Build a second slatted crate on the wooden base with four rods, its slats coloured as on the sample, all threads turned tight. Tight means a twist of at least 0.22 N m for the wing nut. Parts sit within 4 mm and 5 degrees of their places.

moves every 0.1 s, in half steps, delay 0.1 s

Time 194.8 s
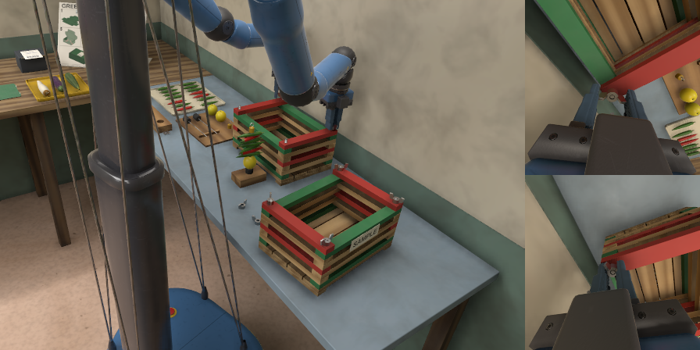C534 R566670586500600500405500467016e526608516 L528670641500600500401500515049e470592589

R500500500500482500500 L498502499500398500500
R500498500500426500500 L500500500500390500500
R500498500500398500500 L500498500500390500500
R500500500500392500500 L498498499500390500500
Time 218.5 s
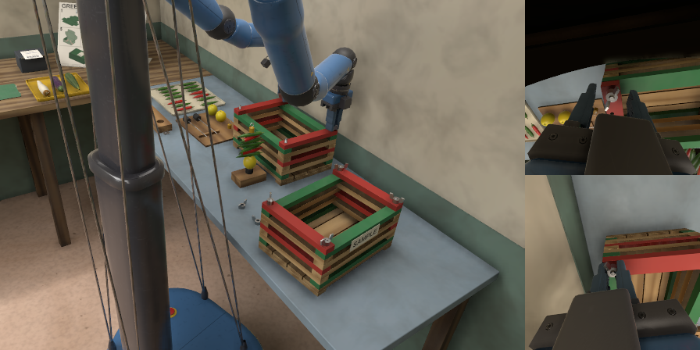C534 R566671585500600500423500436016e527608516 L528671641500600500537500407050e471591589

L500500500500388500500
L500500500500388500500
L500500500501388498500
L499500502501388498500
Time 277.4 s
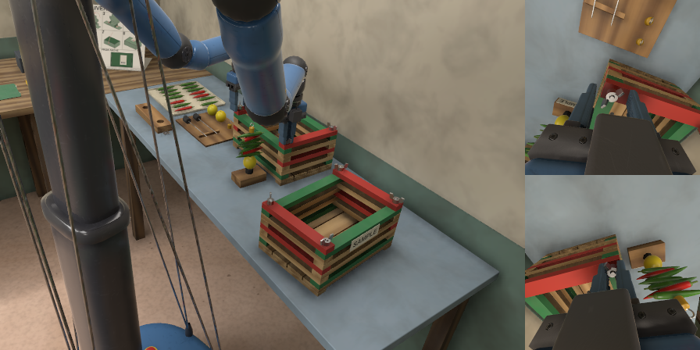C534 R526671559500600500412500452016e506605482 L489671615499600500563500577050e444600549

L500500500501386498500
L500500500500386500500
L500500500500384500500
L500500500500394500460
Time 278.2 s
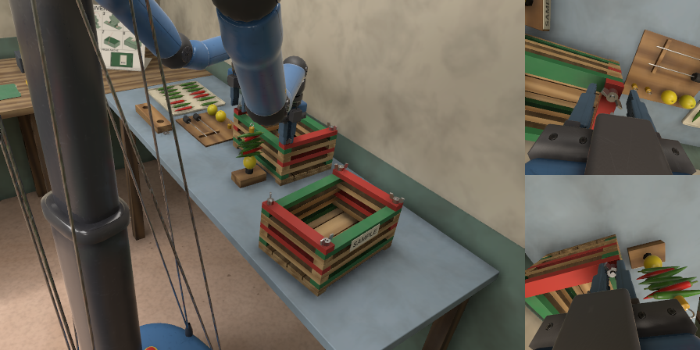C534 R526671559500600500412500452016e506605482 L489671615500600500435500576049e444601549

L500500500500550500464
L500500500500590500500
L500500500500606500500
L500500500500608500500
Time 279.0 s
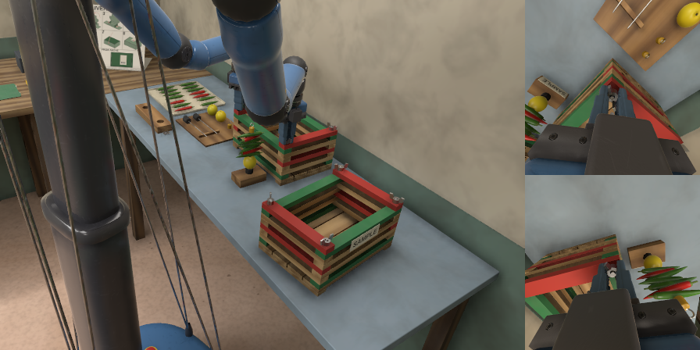C534 R526671559500600500412500452016e506605482 L489671615500600500549500587016e444601549

L500500500500608500500
L500500500500610500500
L500500500500610500500
L500500500500610500500
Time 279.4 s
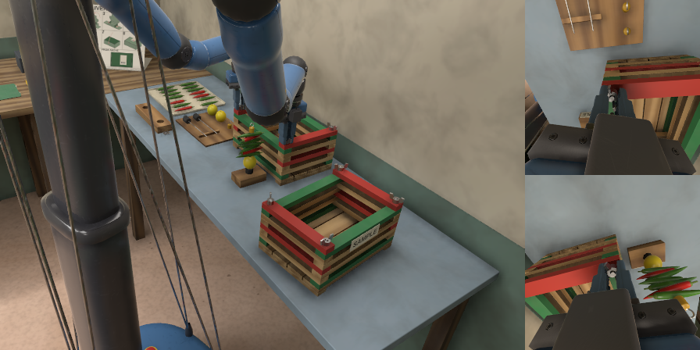C534 R526671559500600500412500452016e506605482 L489671615500600500597500522016e444601549

L500500500500608500500
L500500500500608500500
L500500500500610500500
L500500500502610501500
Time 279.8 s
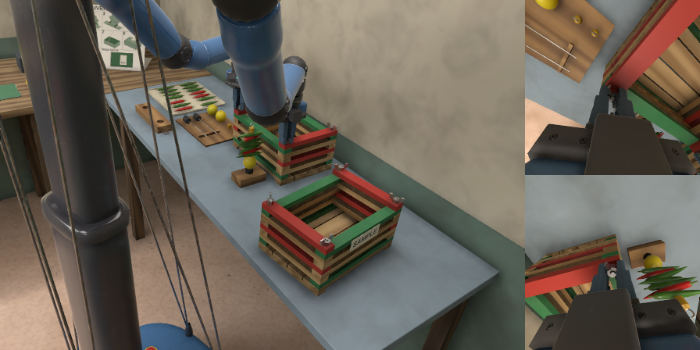C534 R526671559500600500412500452016e506605482 L489671615500600500582500443016e444601549

L500500500502608501500
L500500500500610500500
L500500500500610500500
L500500500502610501500
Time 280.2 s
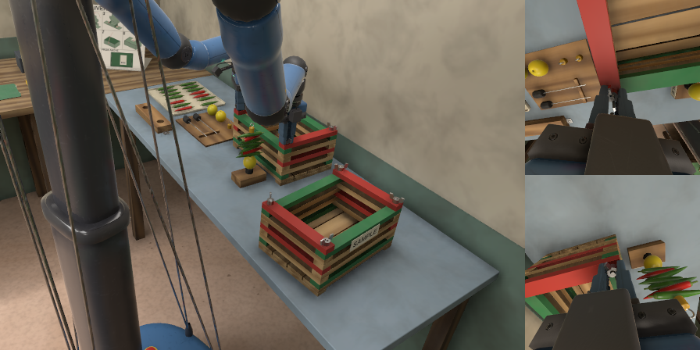C534 R526671559500600500412500452016e506605482 L489671615500600500511500401016e444601549

L500500500502608501500
L500500500500608500500
L500500500500610500500
L500500500500606500500
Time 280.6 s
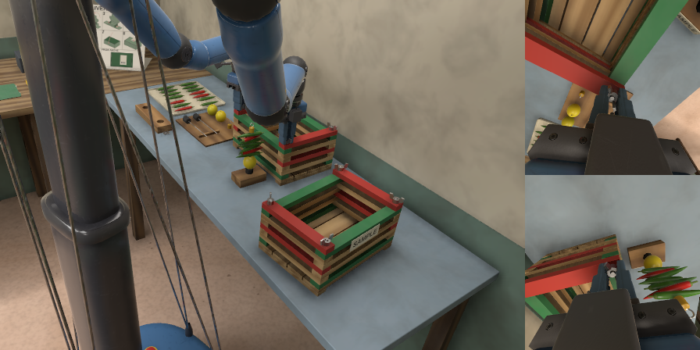C534 R526671559500600500412500452016e506605482 L489671615500600500434500425016e444601549

L500500500500584500500
L500500500500560500500
L500500500500532500500
hold
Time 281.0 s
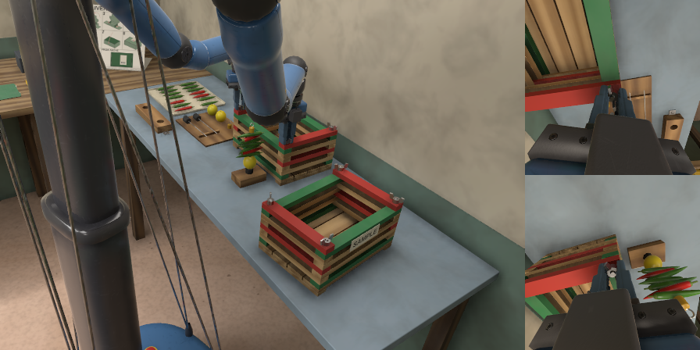C534 R526671559500600500412500452016e506605482 L489671615500600500402500480016e444601549

hold
R500500500500524500500 L500500500500524500500
R500500500500544500500 L500500500500546500500
R500500500500550500500 L500500500500550500500
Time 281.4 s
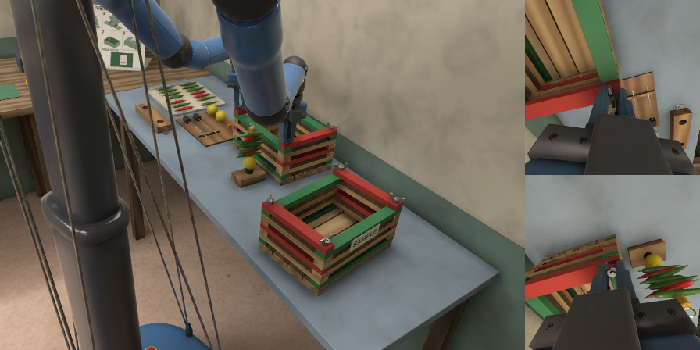C534 R526671559500600500409500459016e506605482 L489671615500600500400500491016e444601549

R500500500500546500500 L500500500500546500500
R500500500500530500500 L500500500500530500500
hold
hold
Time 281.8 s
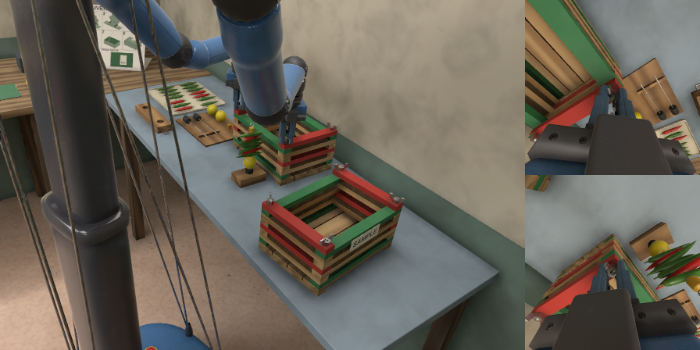C534 R526671559500600500401500487016e506605482 L489671615500600500402500520016e444600549

R500500500500516500500
R500500500500528500500
R500500500500522500500
hold
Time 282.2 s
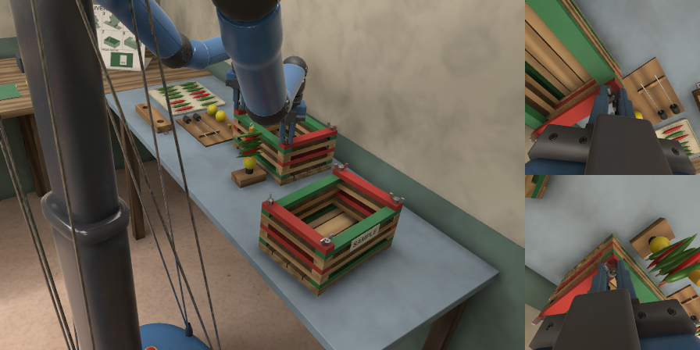C534 R526671559500600500400500497016e506605482 L489671615500600500402500521016e444600549

hold
R500498500500506500516 L500500500500504500516
L500500500500506500500
L500500500500504500500
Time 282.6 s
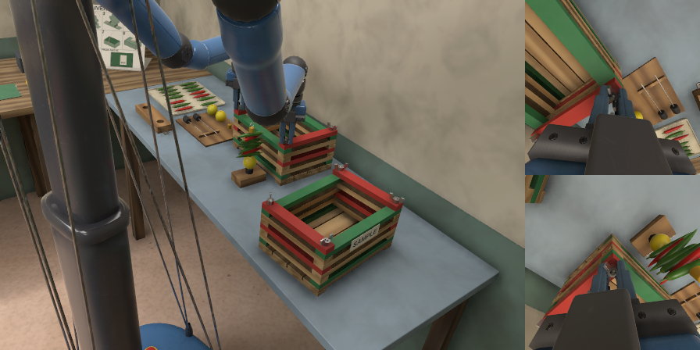C534 R526671559500600500400500500016e506605482 L489671615500600500402500522016e444600549

R502498501500502500500 L500498500500500500500
R500488500 L500492500
R498474499 L498486499
R498452496501500498500 L498474496
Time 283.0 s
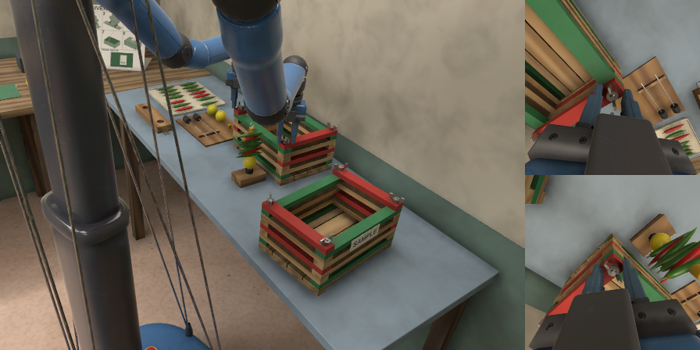C534 R526670559500600500400500501032e506605482 L489670615500600500402500522032e444601549

R498432490504500498538 L497458495503500500538
R494420479510500498500 L491440487507500495500
R491414468514500496500 L483424474512502492500
R487416457518500494500 L476412463518502489500
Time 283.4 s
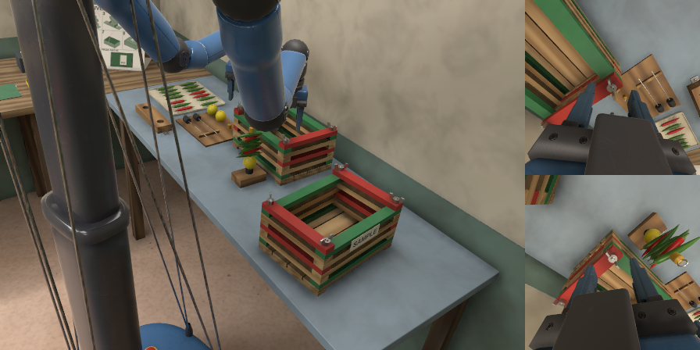C534 R526656557501600504400501501060e505608478 L488661614502600502402501522060e442604546

R487422451521500494500 L471406457519500487500
R487430451521500494500 L470410455519500487500
R487436457521500494500 L473416461519500487500
R491452468515500495500 L479434469513500491500
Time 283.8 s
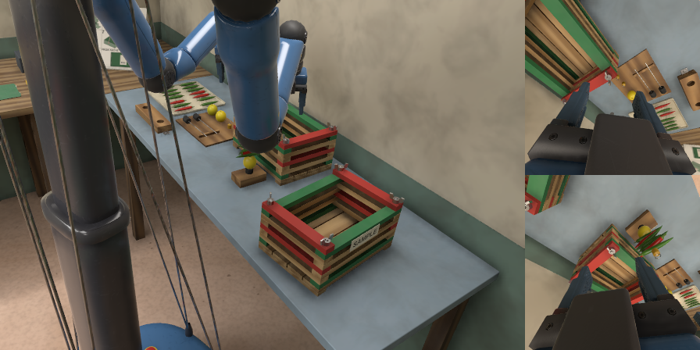C534 R523638547505598520400505501070e502615466 L482641605511598517403507523070e434613534

R496470480510500498500 L487458481508500494500
R499484492 L494480492
L498494499
R500500500
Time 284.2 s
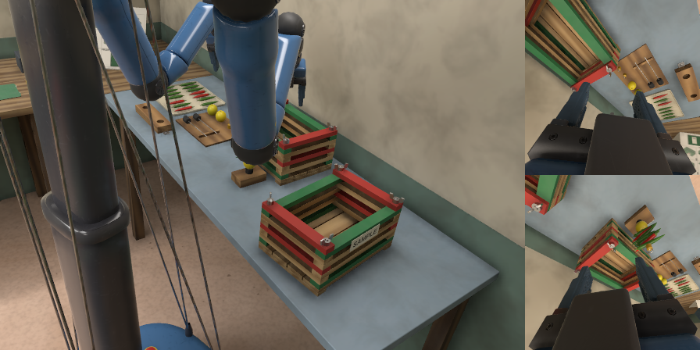C534 R522630542507596528400507502070e500618460 L479631600516596525404510524070e431616529

hold
hold
hold
hold
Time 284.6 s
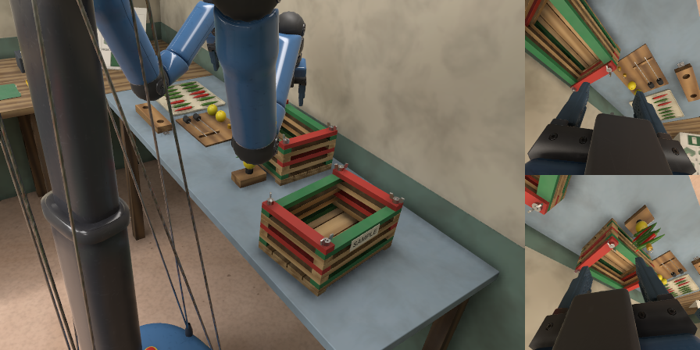C534 R522631542507596528400507502070e500618460 L479631600516596524403510524070e431616529

hold
hold
hold
hold
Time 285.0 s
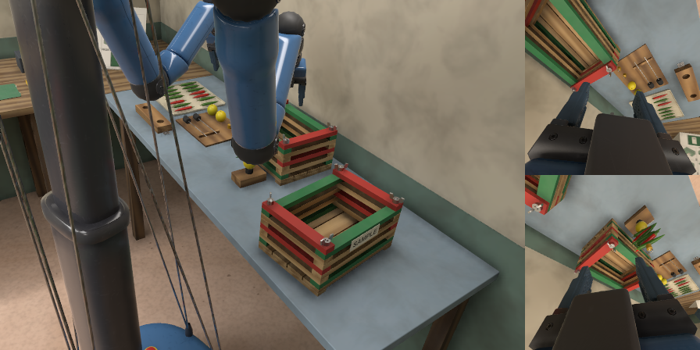C534 R522631542507596528400507502070e500618460 L479631600516596524403510524070e431616529

hold
hold
hold
hold
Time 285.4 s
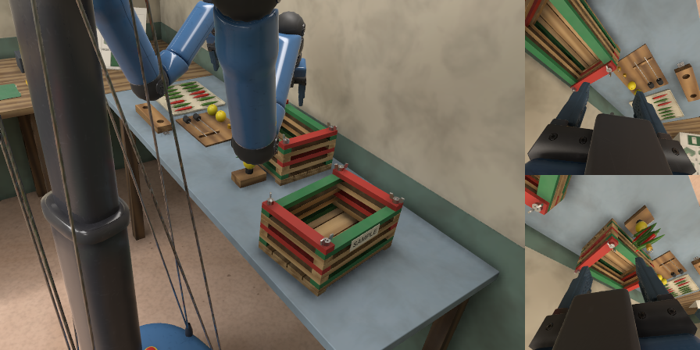C534 R522631542507596528400507502070e500618460 L479631600516596524403510524070e431616529

hold
hold
hold
hold
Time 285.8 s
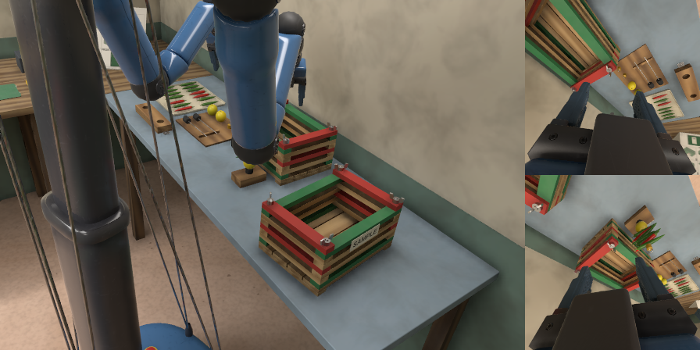C534 R522631542507596528400507502070e500618460 L479631600516596524403510524070e431616529

done
